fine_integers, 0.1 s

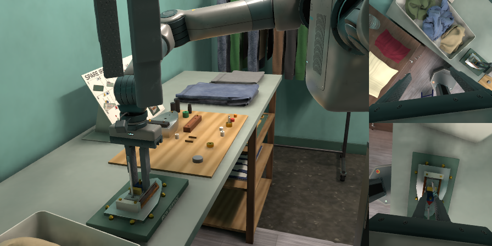R 563 24 72, 0 0 -100, 96 -27 0, 23. L 444 480 470, 0 0 -100, 50 -86 0, 128. Base. Camera 338 871 565, 11 -93 -35, -99 -10 -4
56331,2411,7174,-24981,-18986,-33,2287,44368,48021,46997,30313,8169,-16,12800,0,0,0

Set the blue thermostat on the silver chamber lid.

56328,2405,7166,-24983,-18988,-30,1388,44371,48032,46991,30313,8171,-17,12800,-1,14,5
